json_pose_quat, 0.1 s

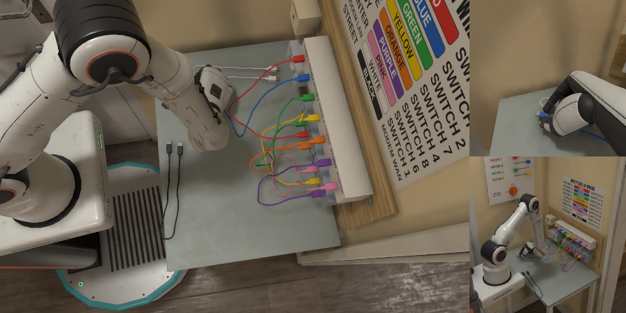R 445 295 26, -34 54 -77, 67 71 20, 2, tips 21 50 177, 22 84 178, 9 62 106, -14 57 94, -30 56 85. Camera 451 -270 920, 7 32 -95, 97 -24 -1
{"arm": {"position": [0.445, 0.295, 0.026], "rotation": [0.266, -0.318, -0.886, -0.209], "gripper": 0.002, "thumb": [0.021, 0.050, 0.177], "index": [0.022, 0.084, 0.178], "middle": [0.009, 0.062, 0.106], "ring": [-0.014, 0.057, 0.094], "little": [-0.030, 0.056, 0.085]}}

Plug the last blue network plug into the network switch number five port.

{"arm": {"position": [0.445, 0.296, 0.026], "rotation": [0.268, -0.318, -0.885, -0.209], "index": [0.022, 0.083, 0.178], "ring": [-0.014, 0.058, 0.094]}}
